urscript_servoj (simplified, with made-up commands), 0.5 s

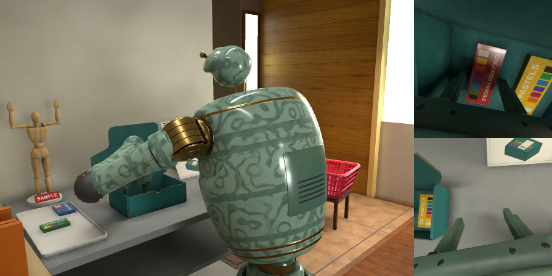R joints 121 40 -97 132 102 -95 109, 490 -113 880, 41 10 -91, 24 -97 0, 75. L joints 68 43 -57 113 112 -129 104, 500 208 744, 1 -1 -100, -1 -100 1, 62. Torso joints 163. Base. Camera -623 766 1209, 77 -62 -18, -63 -78 -2
right: servoj([2.1098, 0.7057, -1.7010, 2.3089, 1.7785, -1.6537, 1.9042])
right: rq_move(81)
left: servoj([1.1950, 0.7509, -0.9932, 1.9675, 1.9579, -2.2581, 1.8212])
left: rq_move(111)
set_torso([0.163])
set_base([0.000, 0.000, 0.0000])

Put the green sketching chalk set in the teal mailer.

right: servoj([2.1056, 0.7034, -1.7028, 2.3067, 1.7746, -1.6528, 1.9043])
left: servoj([1.4286, 0.9021, -0.9669, 2.0186, 2.3476, -2.4260, 1.7023])
set_torso([0.164])
set_base([0.000, 0.000, 0.0001])
